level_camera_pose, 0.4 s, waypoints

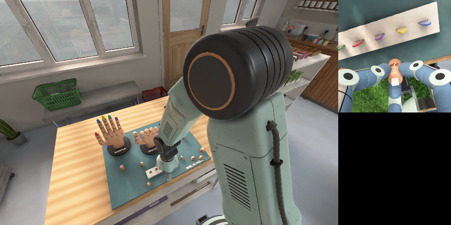R -7 651 280, 0 100 0, 94 0 -34, 13, tips 0 -13 146, 13 7 146, -14 8 146. Base. Camera 712, 0 68 73, 100 0 0
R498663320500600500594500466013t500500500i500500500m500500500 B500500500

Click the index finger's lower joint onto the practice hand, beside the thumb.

R492652327499600500599501511000t500516492i479488487m520488487
